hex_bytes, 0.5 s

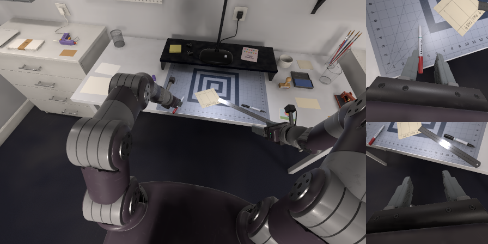R 332 616 387, -25 71 66, 95 5 30, 62. L -33 708 600, 35 80 49, 81 1 -59, 34. Camera 786, 0 83 56, 100 0 0

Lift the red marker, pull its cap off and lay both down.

80080080080080080055E76B7927F583B7C7777A21
